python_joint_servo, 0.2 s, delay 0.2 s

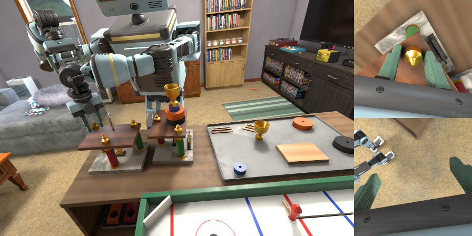R joints 98 61 -36 128 109 -111 8, 361 -266 1140, 12 23 -97, 88 -47 0, 110. L joints 110 -6 -88 56 87 -91 116, 556 -64 952, 0 0 -100, -81 58 0, 37. Torso joints 439. Base. Camera 1020 423 1301, -82 -25 -52, -23 97 -10
right.servo_j([1.715, 1.063, -0.634, 2.241, 1.909, -1.938, 0.138])
right.gripper.move(0.110)
left.servo_j([1.926, -0.097, -1.537, 0.970, 1.513, -1.581, 2.016])
left.gripper.move(0.037)
torso.move(0.439)
base.move(0.000, 0.000, 0.000)

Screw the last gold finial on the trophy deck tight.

left.servo_j([1.927, -0.097, -1.540, 0.969, 1.517, -1.578, 2.159])
